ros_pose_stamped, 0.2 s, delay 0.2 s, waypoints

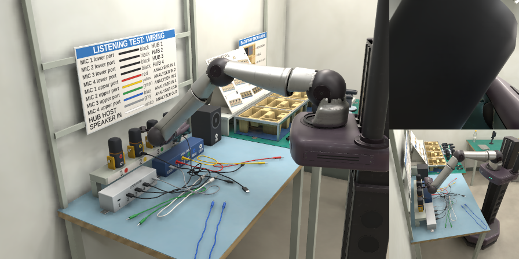R 623 -285 107, -6 -64 -76, -22 -74 64, 0, tips 16 38 106, 19 53 108, 7 45 62, -10 43 56, -22 42 50. Base. Camera 123 1210 729, 26 -90 -35, -96 -27 -4
pose: {position: {x: 0.6229, y: -0.2848, z: 0.1066}, orientation: {x: 0.932, y: -0.117, z: 0.009, w: 0.343}}
gripper: {position: 0.0000}
thumb: {thumb_x: 0.0160, thumb_y: 0.0383, thumb_z: 0.1062}
index: {index_x: 0.0189, index_y: 0.0525, index_z: 0.1084}
middle: {middle_x: 0.0069, middle_y: 0.0452, middle_z: 0.0625}
ring: {ring_x: -0.0105, ring_y: 0.0427, ring_z: 0.0560}
little: {little_x: -0.0221, little_y: 0.0422, little_z: 0.0505}
base: {forward: 0.0000, left: 0.0000, turn_left: 0.000}

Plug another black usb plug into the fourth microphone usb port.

pose: {position: {x: 0.6323, y: -0.2873, z: 0.1083}, orientation: {x: 0.932, y: -0.108, z: 0.011, w: 0.346}}
gripper: {position: 0.0001}
thumb: {thumb_x: 0.0197, thumb_y: 0.0559, thumb_z: 0.0951}
index: {index_x: 0.0228, index_y: 0.0358, index_z: 0.0963}
middle: {middle_x: 0.0069, middle_y: 0.0452, middle_z: 0.0624}
ring: {ring_x: -0.0098, ring_y: 0.0421, ring_z: 0.0558}
little: {little_x: -0.0214, little_y: 0.0412, little_z: 0.0511}
base: {forward: 0.0003, left: 0.0003, turn_left: 0.000}
